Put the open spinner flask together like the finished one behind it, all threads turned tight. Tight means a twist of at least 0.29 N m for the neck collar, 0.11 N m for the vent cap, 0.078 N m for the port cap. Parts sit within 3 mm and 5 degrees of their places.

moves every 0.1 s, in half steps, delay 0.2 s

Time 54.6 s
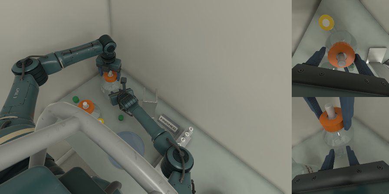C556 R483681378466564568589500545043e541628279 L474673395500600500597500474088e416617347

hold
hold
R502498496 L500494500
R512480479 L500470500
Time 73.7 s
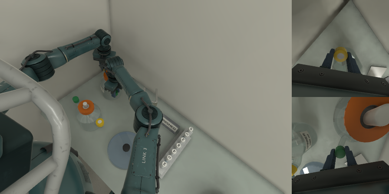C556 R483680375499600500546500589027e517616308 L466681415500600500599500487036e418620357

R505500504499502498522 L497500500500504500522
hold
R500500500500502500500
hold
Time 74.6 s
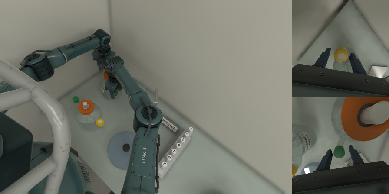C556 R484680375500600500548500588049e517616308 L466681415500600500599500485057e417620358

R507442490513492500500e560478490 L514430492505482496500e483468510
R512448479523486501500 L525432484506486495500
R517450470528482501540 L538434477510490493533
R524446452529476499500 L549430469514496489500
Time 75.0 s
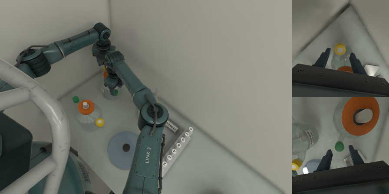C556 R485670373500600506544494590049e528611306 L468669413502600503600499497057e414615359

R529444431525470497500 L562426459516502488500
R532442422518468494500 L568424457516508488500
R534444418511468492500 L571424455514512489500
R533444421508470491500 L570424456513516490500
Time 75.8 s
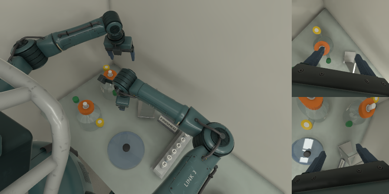C556 R498646345498594534504466594089e562599284 L494637397518596522598486484090e417605360

L506494498
hold
hold
hold
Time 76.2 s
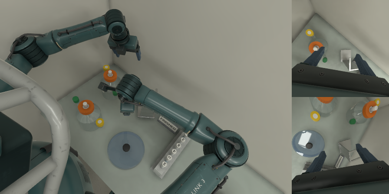C556 R499644341498594535498465594089e564598282 L498633395522594526595484475090e417604360

hold
hold
hold
hold
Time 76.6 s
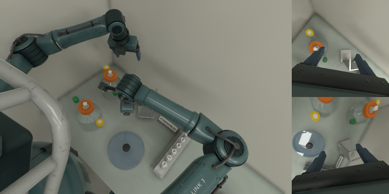C556 R499644341498594534498466594089e564598282 L498633395522594526595484475090e417604360

hold
hold
hold
hold
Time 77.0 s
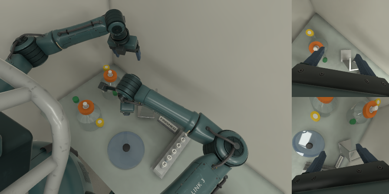C556 R499644341498594534498466594089e564598282 L498633395522594526596484475090e417604360

done
